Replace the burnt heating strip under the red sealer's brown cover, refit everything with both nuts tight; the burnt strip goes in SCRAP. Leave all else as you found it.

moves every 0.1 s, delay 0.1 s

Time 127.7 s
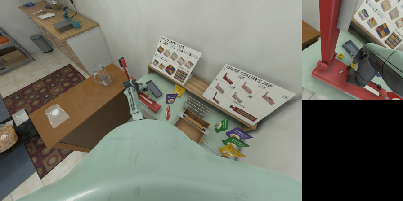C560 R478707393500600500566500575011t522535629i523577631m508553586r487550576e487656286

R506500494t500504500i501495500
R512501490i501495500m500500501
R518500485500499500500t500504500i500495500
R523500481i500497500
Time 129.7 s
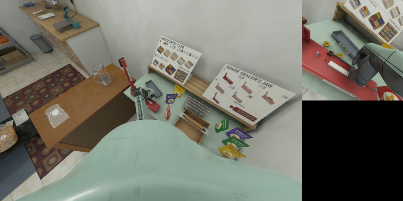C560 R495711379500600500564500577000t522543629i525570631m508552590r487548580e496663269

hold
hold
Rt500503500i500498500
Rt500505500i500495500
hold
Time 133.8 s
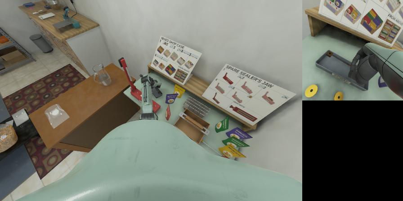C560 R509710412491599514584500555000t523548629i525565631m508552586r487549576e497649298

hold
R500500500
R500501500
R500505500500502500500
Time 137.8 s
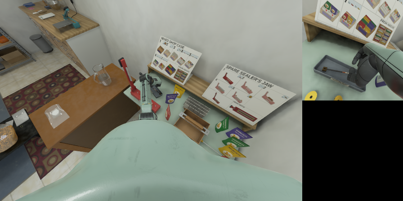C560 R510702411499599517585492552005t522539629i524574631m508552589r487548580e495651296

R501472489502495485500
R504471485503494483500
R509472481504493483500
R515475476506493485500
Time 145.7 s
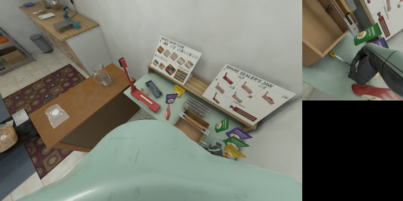C560 R623720269522596481565500576000t522547628i525563630m508552583r487549574e509667242

R499493500r500500501
hold
hold
R500495500500501500500
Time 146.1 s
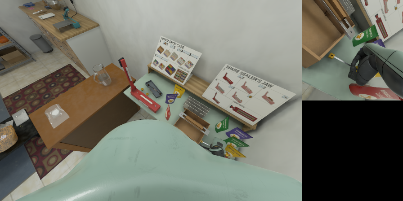C560 R623717269522596481565500576000t522547628i525563630m508552584r487549575e509667242

R499488500500502500500
R498483500500503500500
R497479500500503500500
R498474500500503500500
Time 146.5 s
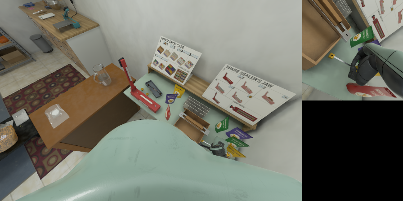C560 R622710269522596480568500574000t522547628i525563630m508552584r487549575e508667242

R498470500
R498466501501501501500
R498463503503501500500
R495462509506501498500
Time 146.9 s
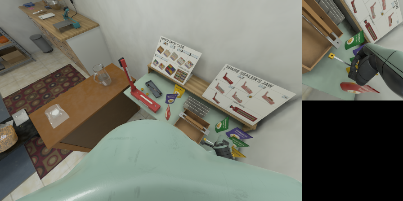C560 R621695269522596482569498572000t522547628i525563630m508552584r487549575e510667242

R491463517511500497500
R489467525514500496500
R488473531516499494500
R487480538517498493500
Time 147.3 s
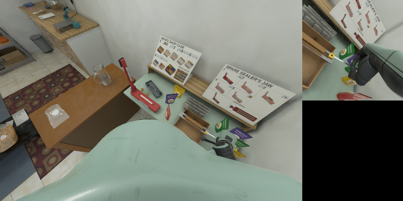C560 R617680281529596501568479570000t522547628i525563630m508552584r487549575e506667242

R488486543517498493500
R489490547516498493500
R489493549515498493500
R489494549515498493500
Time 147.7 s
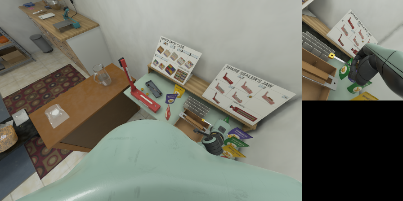C560 R612675302538589524563456564000t522547628i525563630m508552584r487549575e498667240

R488495549515498493500
R484496549513497494500
R479497547511496494500
R474499544509496495500
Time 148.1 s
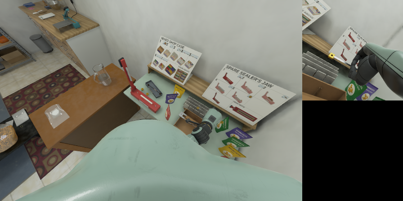C560 R605672324544580542556439556000t522547628i525563630m508552584r487549575e495667237

R470500543507495496500
R467500542505495497500
R466501540504495497500
R464501539503495497500
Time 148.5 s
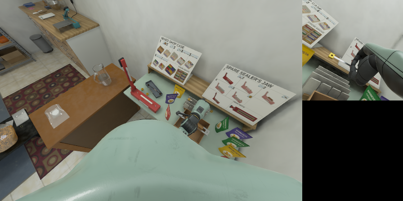C560 R591672343545574551549432555000t522547628i525563630m508552584r487549575e494667234

R463502538503494498500
R461502536502495499500
R458501533501495499500
R455501529500496500500
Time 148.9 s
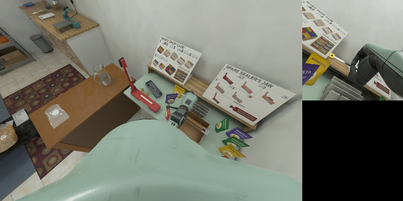C560 R573672358543571555543430556000t522547628i525563630m508552584r487549575e497667233

R453501524499497501500
R451501521498497502500
R451501520498497502500t501502499i500498500
R451502519498497502500
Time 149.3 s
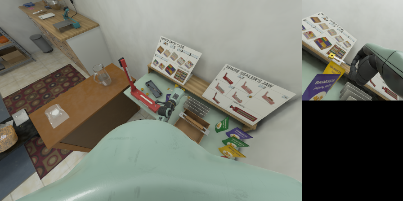C560 R551672368541573555543432559000t522547628i525563630m508552584r487549575e500667234

R451503518497497503500
R450505516495498504500
R450507514493499506500
R451511509490501508500
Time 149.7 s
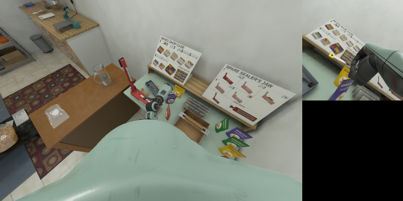C560 R529674375535579551545438564000t523547628i525563631m508552584r487549575e501667240

R453515505488502510500
R456518502486503511500
R459519500485504511500
R462520500485504512500
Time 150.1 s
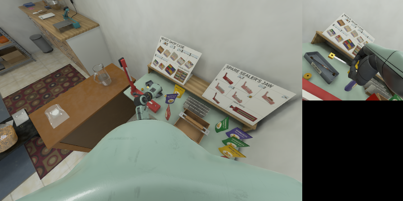C560 R509682375525591533556459571000t523547628i525563631m508552584r487549575e499667251

R465523500485504512500t501503499
R470526500486504512500
R476528501487505512500
R482529501488505511500
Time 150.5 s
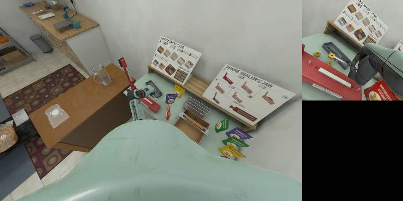C560 R494694374510599512567484573000t523547628i525563631m508552584r487549575e495665262

R487528501490504510500
R492524501493503507500
R496518501496502504500
R499509500
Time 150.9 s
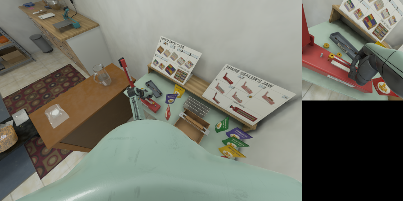C560 R490705374500600500571500570000t523547628i525563631m508552584r487549575e494663268

hold
R500500500
hold
hold
R500502501500499500500
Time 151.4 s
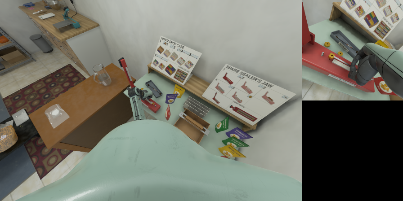C560 R490706374500600500571500570000t523547628i525563631m508552584r487549575e494663268

R500504501500498500500
R500505500
R500506500
R500506500
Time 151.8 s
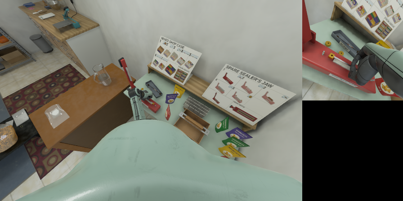C560 R490708374500600500570500571000t523547628i525563631m508552584r487549575e494663267

R500506500
R500506500
R500505500
R500503500
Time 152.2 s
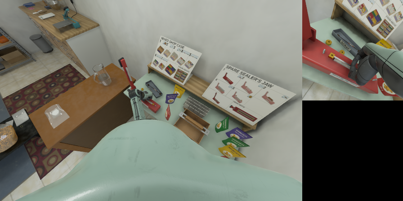C560 R490711374500600500570500571000t523547628i525563631m508552584r487549575e494663267

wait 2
Rt501502499
Rt500499500i500499500
Ri500501500
Rt500499500
Rt500499500i500502500
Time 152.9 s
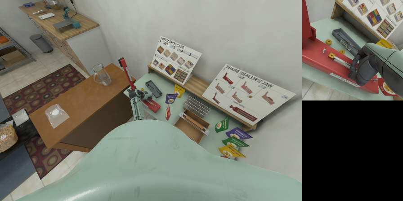C560 R490711374500600500570500571000t522546628i525563630m508552584r487549575e494663267

Rt500498500i499502500
Rt500495500i499507500
Rt500492500i498513500m500500502r500499502
Rt500490501i498517500m500500503r500499503
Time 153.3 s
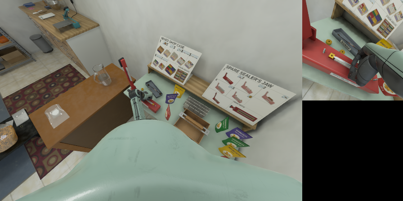C560 R490711374500600500570500571000t522542628i525568630m508553584r487549575e494663267

Rt500489501i498513500r500500504
Rt500492501i499505500m500500503
Rt500497499
Rt500500499m500500502
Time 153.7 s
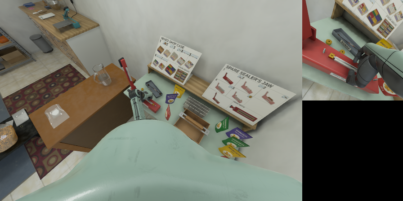C560 R490711374500600500570500571018t522530629i523583630m508552588r487549579e494663267

Rt500501500
R500497500
R500491500
R500488500
R500487500
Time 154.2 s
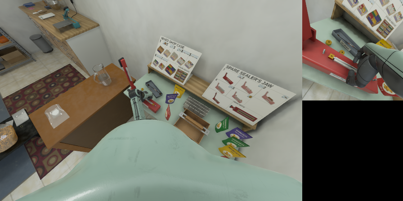C560 R490709374500600500570500571017t522531629i523582630m508552589r487549579e494663267

R501487500500500499500
R502487499501499498500
R504485499503498497500
R506482499505496496500
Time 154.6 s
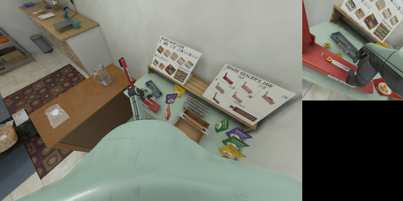C560 R490703374502600502569498572017t522531629i523582630m508552589r487549579e494664266

R510478499507495494500
R514474498510494491500
R519473498512493490500
R525474498513493490500
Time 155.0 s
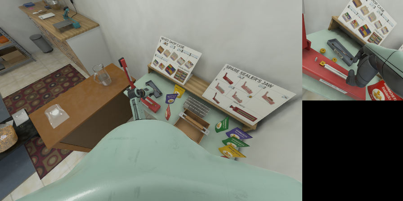C560 R496692374512598515562481576017t522531629i523582630m508552589r487549579e497665258

R530477499513494490500
R534480500514495490500
R538483501515495490500
R540484500515495490500
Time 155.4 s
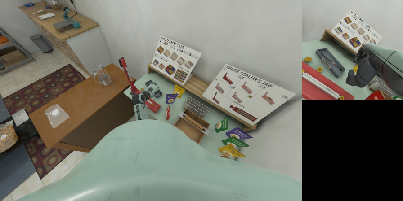C560 R510682375523590536550457575017t522531629i523582630m508552589r487549579e500667246

R543485498514495491500
R546487495513496492500
R549491491512499493500
R551495487509501495500
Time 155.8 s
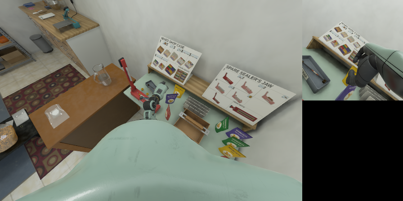C560 R530674375531578555539437568017t522531629i523582630m508552589r487549579e501667236

R551498485506502496500
R550499483504503497500
R549500481503503498500
R548500479501504499500
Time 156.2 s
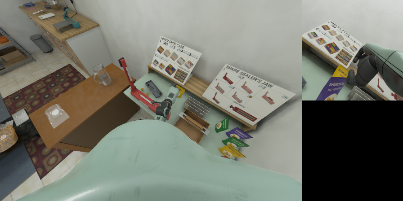C560 R553673368536572560537430561017t522531629i523582630m508552589r487549579e498667232

R545501475499504501500
R539501472496504503500
R534502468493505504500
R532502463490505507500
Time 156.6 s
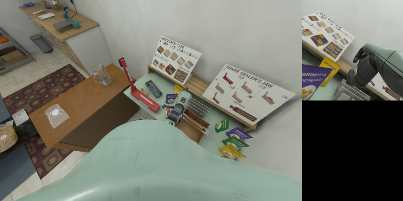C560 R571674357537575556542433562017t522531629i523582630m508552589r487549579e496667233

R530503459488505509500
R528503458486505510500
R525505459485504510500
R521510461485504510500
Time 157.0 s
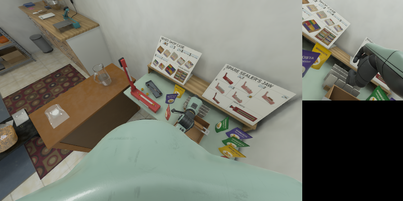C560 R584676338529588539554452569017t522531629i523582630m508552589r487549579e497667237

R517515464485504511500
R511520468485502512500
R506525472485501512500
R503526477486501511500
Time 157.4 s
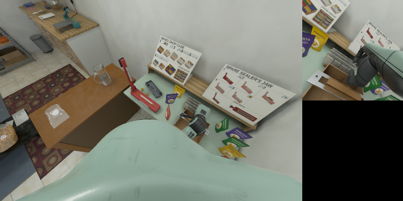C560 R590684322514597518562477575017t522531629i523582630m508552589r487549579e502667241

R500525481487501509500
R500519485490501507500
R500514489493501505500
R500507495497500503500
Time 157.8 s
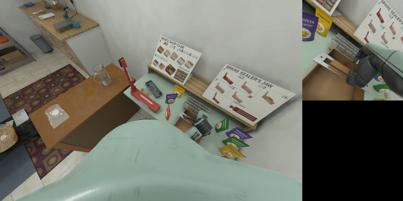C560 R590694313502600502565498576017t522531629i523582630m508552589r487549579e505667243

R499502499499500501500
R500499500
hold
hold
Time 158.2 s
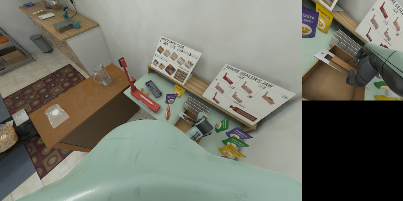C560 R590695313500600500565500576017t522531629i523582630m508552589r487549579e506667243

R500507500
R500513500
R500513500
R500510500
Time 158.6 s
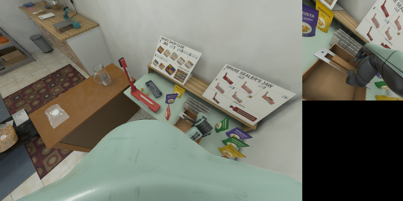C560 R590698313500600500565500576017t522531629i523582630m508552589r487549579e504667243

R499509500
R500508500
R500505500
hold
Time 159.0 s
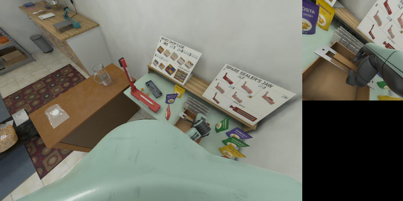C560 R590702313500600500565500576017t522531629i523582630m508552589r487549579e504667242

hold
R500500500
Rt500501500i500499500
Rt500504500i501495501
hold
Rt500504500i500501500
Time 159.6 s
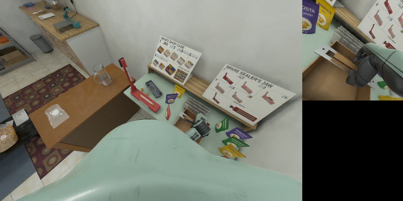C560 R590702313500600500565500576013t522533629i523579631m508552589r487549579e504667242

Rt500500499i500498499
Rt500501498i500495498m500500498r500500498
Rt501501498i501494498m500500496r500500496
Rt501503499
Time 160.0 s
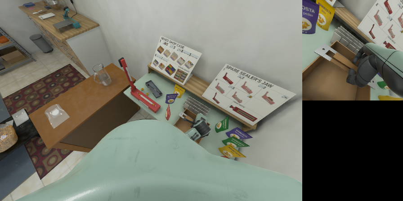C560 R590702313500600500565500576011t522534628i523577630m508552588r487549578e504667242

Rt500503500i500497500m500500497r500500497
Rt500503500i500497500m500500497
Rt500500501i500499501m500500504r500499504
Rt500501500i500499500
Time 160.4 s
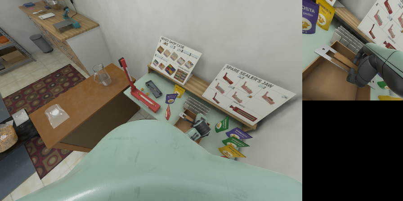C560 R590702313500600500565500576007t523537628i524573629m508552584r487549575e504667242

Rt500505498i501495498m500500501r500501500
Rt501510496i502491496m500500496r500500496
Rr500500496
Rt501510497i502491496m500500496r500500497
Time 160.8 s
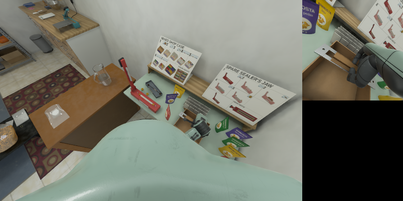C560 R590702313500600500565500576005t523538627i525572630m508552585r487549575e504667242

Rm500500496r500500497
Ri501490496m500500496r500501497
R500501500m500500496r500501497
Rm500500496r500501497
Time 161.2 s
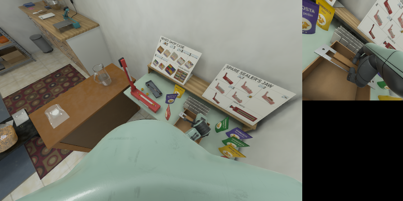C560 R590702313500600500565500576004t523539628i525572630m508552580r487549571e504667242

hold
Rm500501498r500501498
R500500500
R500495500
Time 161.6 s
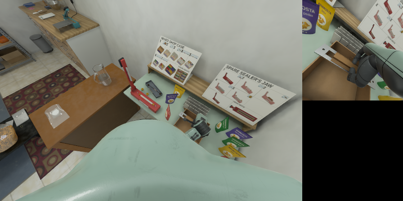C560 R590702313500600500565500576005t523539628i524572630m508553576r487551568e504667242

R500490500i502490495m500501499r499501499
R500486501
R500484503502500499500
R500483506504499497500
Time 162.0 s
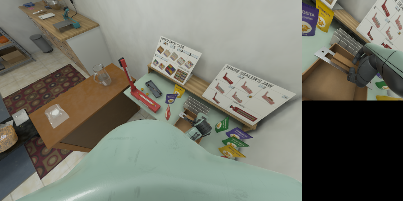C560 R590696313501600502565498576005t523539628i524572631m508554575r486552567e505667243

R500482510506500495500
R500477515508500492500
R499474520510500491500
R497472525513499490500
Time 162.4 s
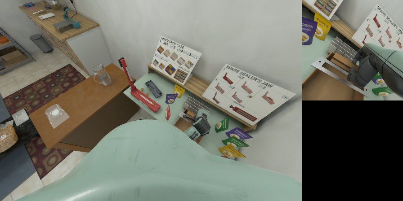C560 R590686320511598513564482575005t523539628i524572631m508554575r486552567e502667242

R493474529514498488500
R487480533515498488500
R481485538515498489500
R475491542514496489500
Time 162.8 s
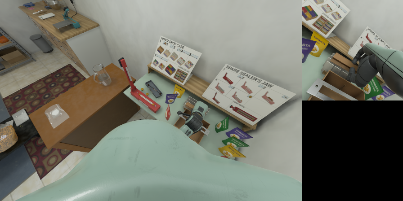C560 R585676336527590534556456570005t523539628i524572630m508554575r486552567e497667237

R472495543514495490500
R471498543514496491500
R469499541513496491500
R463499537509495493500
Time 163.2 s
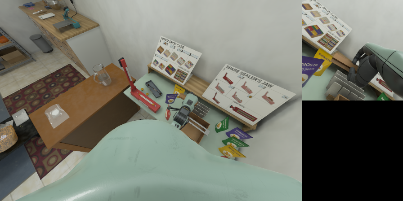C560 R573674356537577552544436563005t523539628i524572630m508554575r486552567e496667233

R459500533506495496500
R455500528503496499500
R452500523500496500500
R450501520499496501500
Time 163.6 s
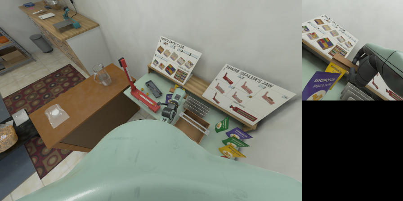C560 R553673368537573558538431562005t523539628i524572630m508554575r486552567e499667233

R450502518497497503500
R449503516495498504500
R449506513493499505500
R450510509490500507500
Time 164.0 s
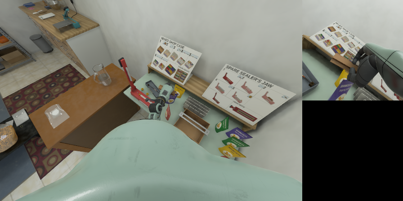C560 R530675375532578554540438567005t523539628i524572630m508554575r486552567e501667237

R452514505488502509500
R455517502486504510500
R458518500485505510500
R461520500484505511500
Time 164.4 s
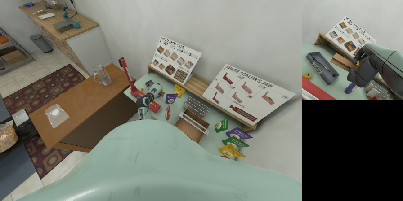C560 R509682375523590536551457575005t523539628i524572630m508554575r486552567e500667248

R464522499484505511500
R470526499484505511500
R476529500485504512500
R483530500487503511500
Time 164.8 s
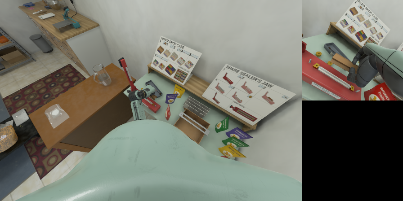C560 R495694374509599513562484577005t523539628i524572630m508554575r486552567e496665260

R489529500489503509500
R494524500493502507500
R497518499496501504500
R498509499
